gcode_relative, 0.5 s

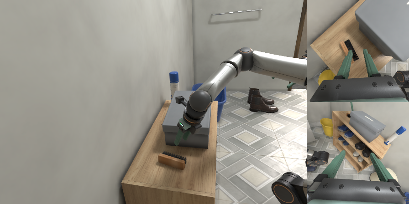R 377 -30 183, 22 84 -50, 96 -9 28, 80. L 367 598 103, 46 5 -89, 12 -99 1, 34. Camera -194 968 586, 82 -39 -42, -47 -87 -11

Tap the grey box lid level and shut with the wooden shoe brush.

T2 G91 G1 X-7.7 Y14.7 Z-9.9 A-0.1 B0.7 C11.2 S76.0
